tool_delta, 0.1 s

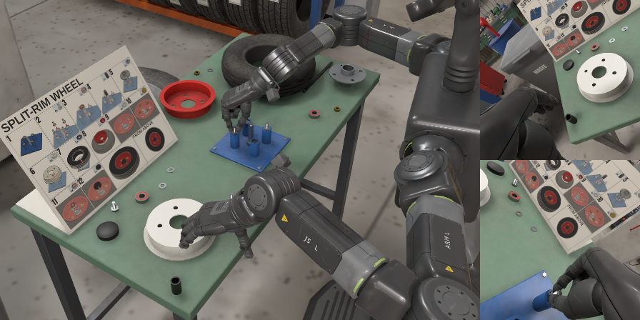R -16 861 1111, -6 100 -1, -100 -6 2, 0, tips 15 37 125, 16 56 127, 7 44 68, -10 41 60, -21 40 54. L -39 772 633, 0 100 0, 92 0 -39, 96, tips 15 12 123, 21 -106 124, 4 -106 125, -13 -107 122, -28 -104 102. Base. Camera 940, 0 66 75, 100 0 0

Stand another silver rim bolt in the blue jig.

R500500504500500500501t501507498i501493498m500500500r500500500l500500500 B500500500
